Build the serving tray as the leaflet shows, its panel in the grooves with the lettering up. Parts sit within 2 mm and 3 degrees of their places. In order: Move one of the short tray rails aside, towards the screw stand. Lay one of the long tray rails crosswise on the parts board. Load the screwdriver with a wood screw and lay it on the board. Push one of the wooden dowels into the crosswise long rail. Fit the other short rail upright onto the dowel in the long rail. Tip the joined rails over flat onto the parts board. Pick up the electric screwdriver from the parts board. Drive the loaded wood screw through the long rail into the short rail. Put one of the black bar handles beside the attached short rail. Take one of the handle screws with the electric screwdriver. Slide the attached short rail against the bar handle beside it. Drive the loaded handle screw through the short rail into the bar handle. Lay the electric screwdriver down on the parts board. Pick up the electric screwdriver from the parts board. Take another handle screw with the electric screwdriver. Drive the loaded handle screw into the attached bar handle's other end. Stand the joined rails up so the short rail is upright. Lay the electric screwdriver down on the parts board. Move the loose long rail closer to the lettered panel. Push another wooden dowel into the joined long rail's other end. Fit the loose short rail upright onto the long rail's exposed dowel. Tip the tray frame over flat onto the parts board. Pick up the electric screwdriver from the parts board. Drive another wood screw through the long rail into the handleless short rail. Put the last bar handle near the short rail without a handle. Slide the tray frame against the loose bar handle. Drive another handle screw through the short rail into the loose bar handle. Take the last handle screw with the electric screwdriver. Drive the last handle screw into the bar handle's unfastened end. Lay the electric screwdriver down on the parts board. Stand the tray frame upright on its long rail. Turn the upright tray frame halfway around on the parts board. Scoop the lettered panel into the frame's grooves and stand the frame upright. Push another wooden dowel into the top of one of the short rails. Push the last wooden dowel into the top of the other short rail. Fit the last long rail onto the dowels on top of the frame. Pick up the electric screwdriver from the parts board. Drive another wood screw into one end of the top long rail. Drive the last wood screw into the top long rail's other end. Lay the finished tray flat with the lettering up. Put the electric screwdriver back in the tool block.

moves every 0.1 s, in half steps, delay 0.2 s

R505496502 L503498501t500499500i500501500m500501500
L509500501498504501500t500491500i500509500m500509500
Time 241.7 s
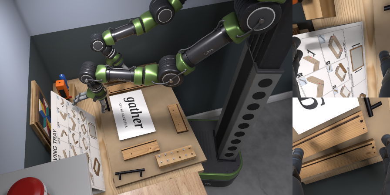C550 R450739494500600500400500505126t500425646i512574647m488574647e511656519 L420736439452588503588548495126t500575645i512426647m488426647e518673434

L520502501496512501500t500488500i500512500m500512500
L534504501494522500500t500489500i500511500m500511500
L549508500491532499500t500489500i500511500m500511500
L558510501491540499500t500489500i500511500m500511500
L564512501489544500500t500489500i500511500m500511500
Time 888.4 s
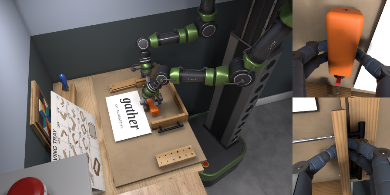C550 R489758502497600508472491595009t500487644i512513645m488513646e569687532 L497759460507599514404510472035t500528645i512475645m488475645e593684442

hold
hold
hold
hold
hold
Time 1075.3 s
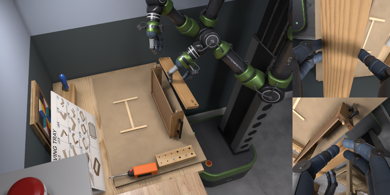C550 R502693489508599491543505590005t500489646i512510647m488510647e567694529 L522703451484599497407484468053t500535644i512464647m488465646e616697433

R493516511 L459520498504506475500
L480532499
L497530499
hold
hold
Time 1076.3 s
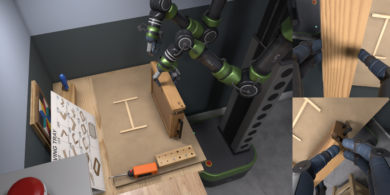C550 R500696491500600500548500588005t500489646i512510647m488510647e571695530 L514708451502600500404502472053t500535644i512465646m488465646e603695436

L502494499
hold
R504498499 L502496499
hold
hold
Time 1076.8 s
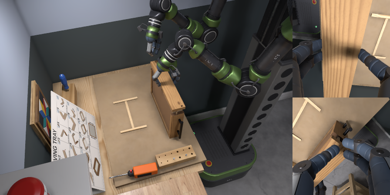C550 R500696491500600500548500588005t500489646i512510647m488510647e571695530 L514708451501600500404501472053t500535644i512465646m488465646e602695437

L504502499
L504504501
L504506501
L504506501
hold
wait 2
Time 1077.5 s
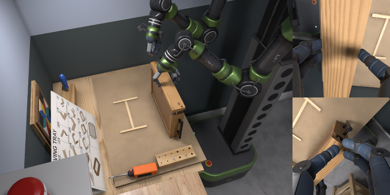C550 R500696491500600500548500588005t500489646i512510647m488510647e571695530 L514709451501600500404501472053t500535644i512465646m488465646e603695436

hold
L503500501
L503500501502500499500
hold
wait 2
L502498499
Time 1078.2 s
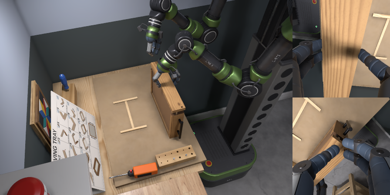C550 R500696491500600500548500588005t500489646i512510647m488510647e571695530 L514710451502600501404502472053t500535644i512465646m488465646e603695436

L502502499
L500506500
L502510499
L502512499
L503514501
L503514501
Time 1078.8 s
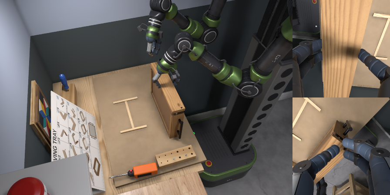C550 R500696491500600500548500588005t500489646i512510647m488510647e571695530 L514711451502600501404502472053t500535644i512465646m488465646e604696436

L503516501
L503518501
hold
L504516501
L502498499500500500500
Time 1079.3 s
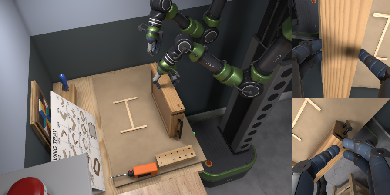C550 R500696491500600500548500588005t500489646i512510647m488510647e571695530 L514713451501600501404501472053t500534644i512464646m488464646e604696436

Lt500462487
hold
L503500501
hold
hold
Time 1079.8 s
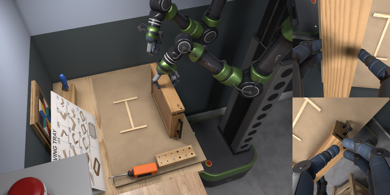C550 R500696491500600500548500588005t500489646i512510647m488510647e571695529 L514712451501600501404502472053t500535644i512465646m488465646e604696436

hold
hold
Lt500480495i500518496m500518496
Lt500501500i500501500m500501500
Lt500501500i500499500m500499500
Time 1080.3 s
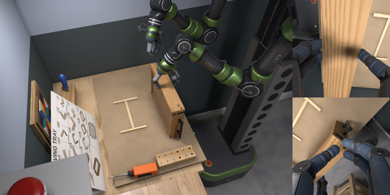C550 R500696491500600500548500588005t500489646i512510647m488510647e571695530 L514712451501600501404501472053t500535644i512465646m488465646e604696436

Lt500502500i500498500m500498500
Lt500503500i500497500m500497500
Lt500508500i500493500m500492500
Lt500509501i500492500m500492500
L504498499t500506501i500495500m500495500
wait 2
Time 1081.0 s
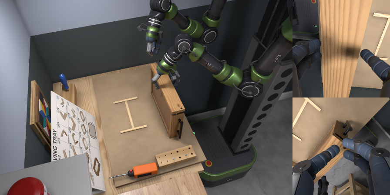C550 R500696491500600500548500588005t500489646i512510647m488510647e571695530 L514713451501600501404502472072t500545645i512456647m488456646e604696436

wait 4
L503500501
hold
hold
R507508489 L504482499t500492500i500508500m500509500
R509518478 L504466494t500488500i500512500m500512500
R514528467 L506460481500492500500t500488500i500512500m500512500
R514530463 L510466462500484500500t500488500i500512500m500512500
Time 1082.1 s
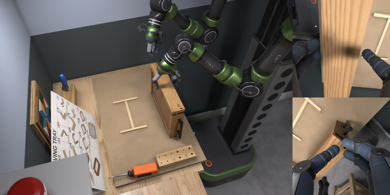C550 R500697490500600500548500588005t500489646i512510647m488510647e572695529 L514711451501600501404501472062t500540646i512461647m488461646e604696436

R514528463 L515478446500478500500t500488500i500512500m500512500
R513522470 L516484437498474501500t500488500i500512500m500512500
R508514480 L517490434498472501500t500488500i500512500m500512500
R506506492 L517492434498472501500t500488500i500512500m500512500
L517494434498472501500
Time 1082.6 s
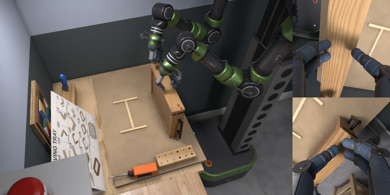C550 R502703483500600500548500588005t500489646i512510647m488510647e575696529 L517706440501600501410501456024t500521646i512480647m488480647e604696435

L517494434498472501500t500490496i500508497m500508497
L515492435498472501500t500497500i500503500m500503500
L517492434498472501500t500492497i500506498m500506498
L517492434498472501500t500481491i500515494m500515494
L518494436500472500500t500499500i500501500m500501500
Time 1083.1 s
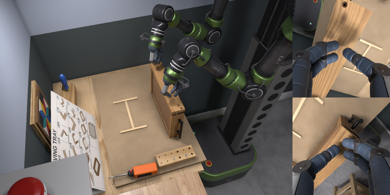C550 R503703483500600500548500588005t500489646i512510647m488510647e575696529 L519704428500600500419500441006t500511644i512488646m488488646e605696432

L515494441500476500500t500492496i500508497m500507497
L512494451498480501500t500509505i500494503m500494503
L508496469498486501500i500496503m500496503
L505498485
Li500498501m500498501
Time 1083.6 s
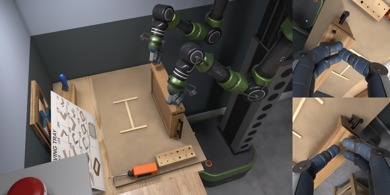C550 R503703483500600500548500588005t500489646i512510647m488510647e575696529 L522703416500600500430500429000t500508644i512491646m488491645e606696431

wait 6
R502500499 L502500499
R502510499 L502508499
R502520499 L502520499
R503528501 L503528501
R503528501 L503528501
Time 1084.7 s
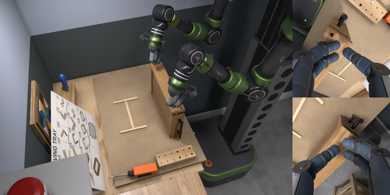C550 R502705483500600500548500588005t500489646i512510647m488510647e576696530 L522705415500600500431500428005t500511646i512490647m488490646e607696431

R503520501 L503520501
L503510501500500500500
hold
hold
R503502501
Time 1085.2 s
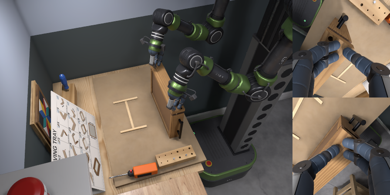C550 R502708483500600500548500588005t500489646i512510647m488510647e578696531 L522708415500600500431500428004t500511645i512490647m488489646e609697431

R503506501 L503506501t500501500
R503512501 L503512501
R503518501t500499500 L503518501
R503522501 L503522501
R503526501 L503526501
R503528501 L502528499
R503530501 L502528499
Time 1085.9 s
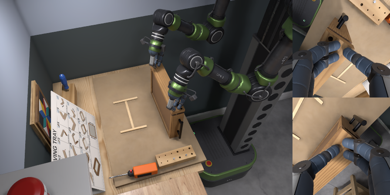C550 R503709483500600500548501588004t500488645i512510646m488510646e578696531 L522709416499600500431499428004t500512645i512490646m488490646e609697431

R500530500m500501501 L502530499t500496498i500503499m500503499
R500530500 L502530499t500491497i500507498m500507498
R500532500 L500530500t500486494i500510496m500510496
R500532500t500504498i500497499m500497499 L499530498t500485493i500512496m500512496
R500534500t500509497i500494498m500494498 L499530498t500491496i500506498m500506498
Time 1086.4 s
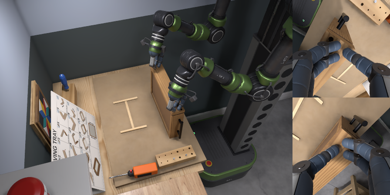C550 R503711483499600499548501588005t500488645i512510646m488510646e579697531 L522711416499600499431499428000t500507643i512494644m488494644e610697431

R502534499t500513494i500490496m500490496 L500532500t500496499i500502500m500502500
Rt500516492i500488495m500488495 L500532500t500500501i500498501m500498501
R503532503t500511495i500492497m500492497 L500532500t500504503i500496503m500495503
R504532505t500506499i500498500m500498500 L502534499i500496503
R504534505t500501501i500501502m500501502 Lm500496503
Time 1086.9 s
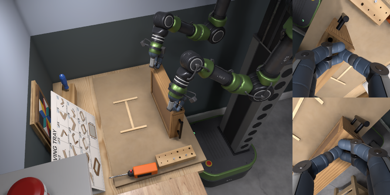C550 R502712482499600499548502588000t500495640i512502642m488502642e579697531 L522712415498600499431499428000t500504641i512497642m488497642e611697431

R504536505t500497503i500505503m500505503
R504536505 L502534499
R504538505
L502534499
R504538505 L500536500
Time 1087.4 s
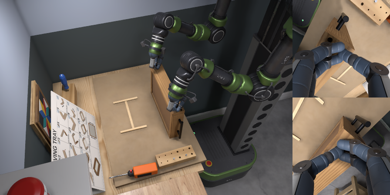C550 R502713482498600498548502588000t500495641i512502642m488502642e580697532 L522713415498600499431498428000t500504641i512497642m488497642e611697431

hold
R504538505
hold
hold
R504540505 L502536499
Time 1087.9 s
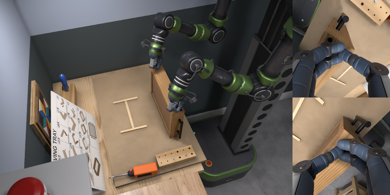C550 R502713482498600498548503588000t500495641i512502642m488502642e580697532 L522713415498600499431498428000t500504641i512497642m488497642e611697431

L502538499
R504542505
L502538499
R504542505 L500540500
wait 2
R504544505
hold
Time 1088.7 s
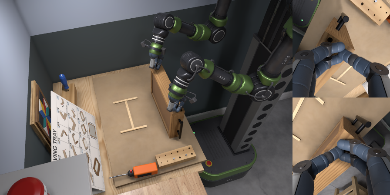C550 R502713482498600498548503588000t500495641i512502642m488502642e580697532 L522713416498600499431498428000t500504641i512497642m488497642e611697431

hold
hold
L500542500
hold
L500540500
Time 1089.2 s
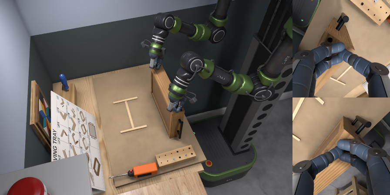C550 R502713482498600498548503588000t500495641i512502642m488502642e580697532 L522713416498600499431498428000t500504641i512497642m488497642e611697431

hold
hold
L500542500
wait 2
L500540500
R504546505
L500542500
R504544505
hold
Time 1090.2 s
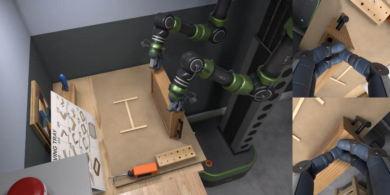C550 R502713482498600498548503588000t500495641i512502642m488502642e580697532 L522713416498600499431498428000t500504641i512497642m488497642e611697431

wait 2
R501528504t500496503i500506503m500506503 L500526500t500505503i500495503m500495503
R501514504t500492504i500510504m500510504 L500510500t500509504i500491504m500491504
R501494502t500488504i500514504m500514504 L500490500t500514504i500487504m500487504
R501474502t500487504i500515504m500515504 L499470498t500515505i500485504m500486504
R500464500t500486504i500515504m500515504 L500460500t500515504i500486504m500486504
R502460499i500509502m500508502 L503458501t500507502i500493502
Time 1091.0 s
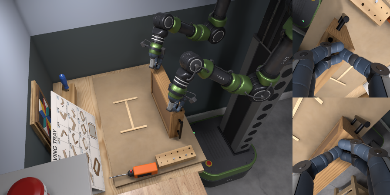C550 R502713482500600500548500588002t500490643i512508644m488509644e579697531 L522713416500600500431500428003t500511643i512491644m488491645e610697431

R504472501t500497501i500503501m500502501 L507472502t500502500i500498500m500497500
Rt500501500 Lt500499500
R503496501t500501500i500499500 Lm500501500
Lm500501500
hold
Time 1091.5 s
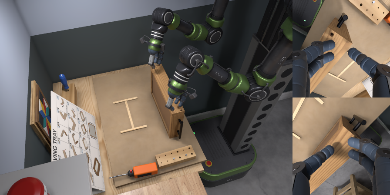C550 R502707482500600500548500588021t500480645i512519647m488518647e576696530 L522706415500600500431500428021t500520646i512482646m488481647e607696431

hold
hold
hold
R503502501 L503502501
hold
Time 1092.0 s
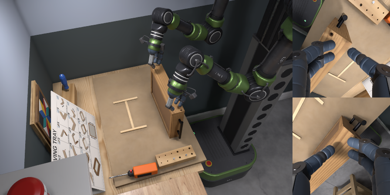C550 R502707482500600500548500588021t500480645i512519647m488518647e576696530 L522706415500600500431500428021t500519646i512482646m488482647e607696431

hold
R503502501 L493502486503494501500t500508500i500492501m500492500
L485500469503486503500t500517500i500483501m500483500
L472502446506474504500t500523500i500477500m500477500
L463504432508468504500
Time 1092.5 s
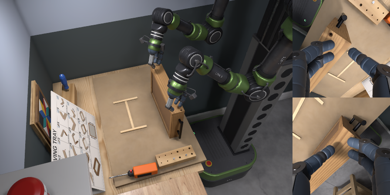C550 R502707482500600500548500588021t500480645i512519647m488518647e577696530 L521707413500600501433500426033t500526646i512476647m488476647e606696430

L457514420510462505500
L453524415510458505500
L453538415510456505500
L453548415508456506500
L452562419509456507500
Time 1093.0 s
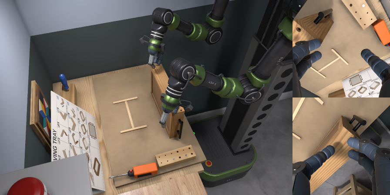C550 R502707482500600500548500588021t500480645i512519647m488518647e577696530 L512710398496600507455505411068t500543646i512458646m488458647e597694426

L453570421509456507500
L452578424509456507500
L453582423509456507500
L453586423510456505500
L454584425510458505500
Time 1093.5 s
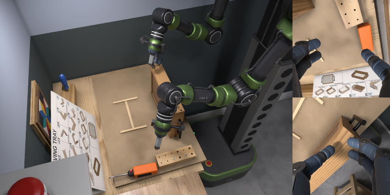C550 R502707482500600500548500588021t500480645i512519647m488518647e577696530 L500726380488598513487511401068t500543646i512458646m488458647e589691420

L455576429508460506500
L460566436506464506500
L469552449505470507500
L478538461504476505500
L488522479
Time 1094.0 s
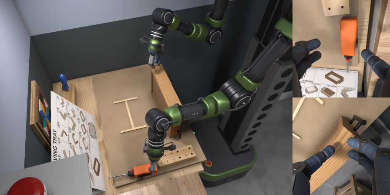C550 R502707482500600500548500588021t500480645i512519647m488518647e577696530 L492740367482597515511517402068t500543646i512458646m488458647e579685412

hold
hold
hold
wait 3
L501496502
hold
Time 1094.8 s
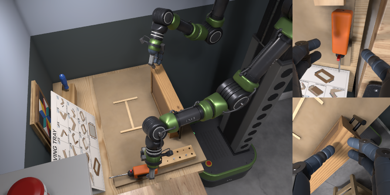C550 R502707482500600500548500588021t500480645i512519647m488518647e577696530 L490743364480597515517518403068t500543646i512458646m488458647e577683410

hold
L496520506t500495500i500505500m500505500
L493546509503500501500
L488572513
L486580514t500491498i500507499m500507499
L486574514t500499500i500501500m500501500
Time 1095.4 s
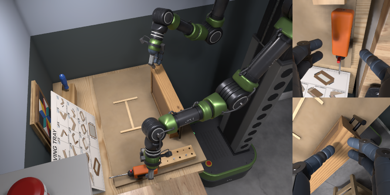C550 R502707482500600500548500588021t500480645i512519647m488518647e577696530 L489749365479597516517519403060t500539646i512462646m488462647e576682410

L488560513
L494536508
hold
hold
hold
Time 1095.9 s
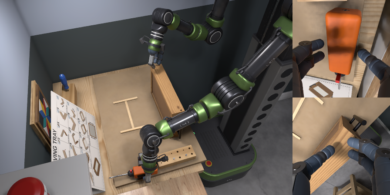C550 R502707482500600500548500588021t500480645i512519647m488518647e577696530 L486760367479597516517519403057t500538646i512463646m488464647e571679409

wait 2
Lt500491500i500508500m500508500
L501498502t500488500i500512500m500512500
Lt500488500i500512500m500512500
Lt500498500i500501500m500501500
Lt500489496i500506498m500507498
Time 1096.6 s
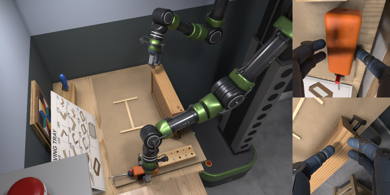C550 R502707482500600500548500588021t500480645i512519647m488518647e577696530 L486760367479597516517519403042t500530646i512471647m488471647e571679409

Lt500474489i500518494m500518493
Lt500462480i500529489m500529488
Lm500529488
Lt500464482i500531489m500531488
Lm500532488
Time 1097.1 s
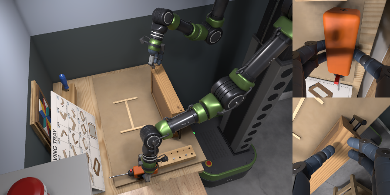C550 R502707482500600500548500588021t500480645i512519647m488518647e577696530 L486761367479597516517519403036t500525644i512472646m488473646e571679409

Li500531488
hold
L503496501
hold
hold
hold
L503494501
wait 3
L503476501
L503454501
L504426501501498502500
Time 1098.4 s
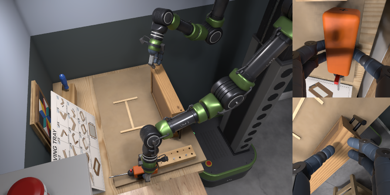C550 R502707482500600500548500588021t500480645i512519647m488518647e577696530 L486759367479597516517519403036t500525644i512472646m488473646e572680409

L509410501503498501500
L523408498507494502500
L535416496511490502500
L534440501513488502500
L526464508515490499500t500465484
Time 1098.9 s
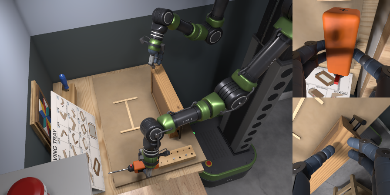C550 R502707482500600500548500588021t500480645i512519647m488518647e577696530 L489744367478596518519522404036t500525644i512472646m488473646e576683410

hold
hold
hold
hold
hold
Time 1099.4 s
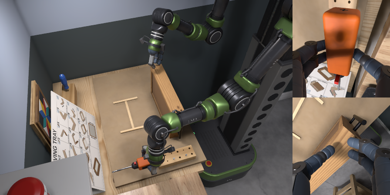C550 R502707482500600500548500588021t500480645i512519647m488518647e577696530 L492740367477595523524528407036t500526644i512473646m488473646e578684409

hold
hold
hold
L503498501
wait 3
B499500500
B490500500
B477500499
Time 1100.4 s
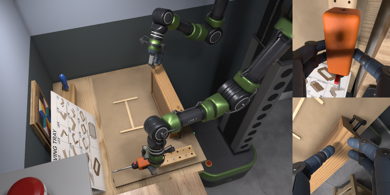C550 R502707482500600500548500588021t500480645i512519647m488518647e577696530 L492740367477595523524528407036t500526644i512473646m488473646e578684409

B467501498
B468501498
L510490505 B480500499
hold
hold
